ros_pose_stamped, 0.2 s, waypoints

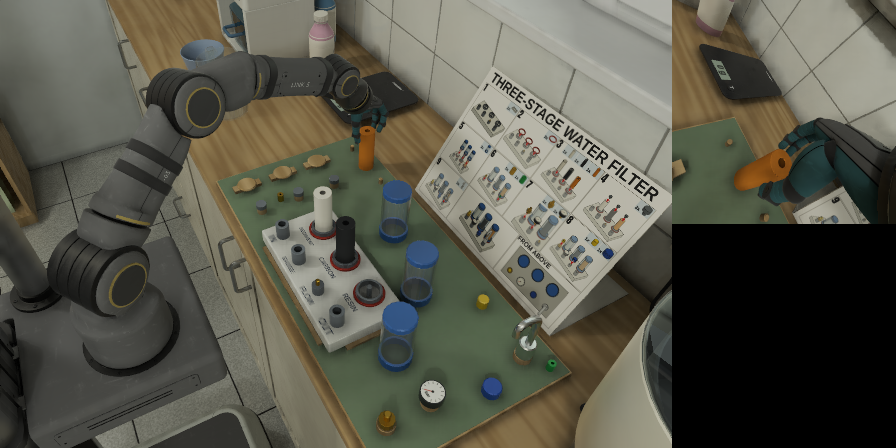R 629 247 108, 0 0 -100, 94 34 0, 48, tips 12 9 104, 18 69 105, 3 70 105. Base. Camera 133 -571 822, 32 61 -72, 89 -46 -1
pose: {position: {x: 0.6289, y: 0.2469, z: 0.1079}, orientation: {x: 0.573, y: 0.820, z: -0.001, w: 0.000}}
gripper: {position: 0.0480}
thumb: {thumb_x: 0.0122, thumb_y: 0.0091, thumb_z: 0.1045}
index: {index_x: 0.0182, index_y: 0.0694, index_z: 0.1053}
middle: {middle_x: 0.0031, middle_y: 0.0699, middle_z: 0.1052}
base: {forward: 0.0000, left: 0.0000, turn_left: 0.000}

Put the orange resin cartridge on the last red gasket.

pose: {position: {x: 0.6289, y: 0.2466, z: 0.0998}, orientation: {x: 0.573, y: 0.820, z: 0.000, w: 0.001}}
gripper: {position: 0.0486}
thumb: {thumb_x: 0.0124, thumb_y: 0.0092, thumb_z: 0.1044}
index: {index_x: 0.0181, index_y: 0.0695, index_z: 0.1052}
middle: {middle_x: 0.0032, middle_y: 0.0700, middle_z: 0.1052}
